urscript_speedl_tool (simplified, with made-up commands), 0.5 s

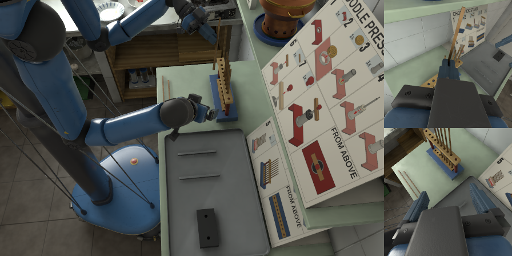R 15 741 580, 32 70 63, 89 -1 -45, 94. L 67 687 854, 69 40 -60, -66 1 -75, 4. Base. Camera 978, -2 83 56, 100 2 0

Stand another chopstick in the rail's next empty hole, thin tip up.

right: speedl(in_tool([0.000, 0.000, 0.000, 0.00, 0.00, 0.00]), a=5)
right: rq_move(0)
left: speedl(in_tool([0.014, -0.038, 0.047, 0.03, 0.09, -0.03]), a=5)
left: rq_move(255)
set_base([0.000, 0.000, 0.000])
